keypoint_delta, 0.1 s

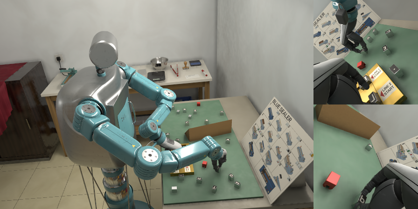R 204 876 934, 0 100 0, 64 0 77, 7, tips 15 31 124, 16 62 125, 7 44 71. L 5 854 971, 2 100 4, -100 2 0, 19, tips 15 -23 124, 15 -70 125, 7 -44 66. Base. Camera 912, -5 48 87, 100 10 0

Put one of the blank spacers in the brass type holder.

R499485500504500507495500497t502519494i503482494m500500498 L500485541494500496503500505t500502500i500498500m500500506 B500500500
